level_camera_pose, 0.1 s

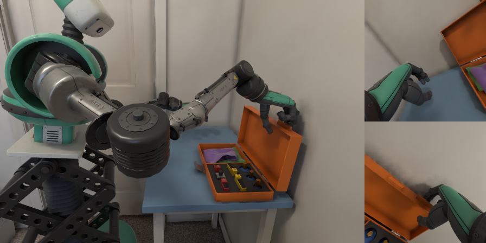R 301 199 580, 30 95 4, 94 -30 16, 44, tips 15 18 124, 23 76 126, 6 77 125, -10 40 66, -21 39 60. L 106 311 956, 53 84 9, -80 53 -29, 25, tips 15 -27 124, 24 -66 126, 7 -67 125, -10 -40 66, -21 -39 60. Base. Camera 1175, 1 31 95, 100 -3 0
R575550395530595504594470516044t500500500i500500500m500500500r500500500l500500500 L527578489553584509420553471025t500500500i500500500m500500500r500500500l500500500 B500500500

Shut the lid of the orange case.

R573549395525597504595475517042i500498499m500498500l500500499 Lt500501500i500499500
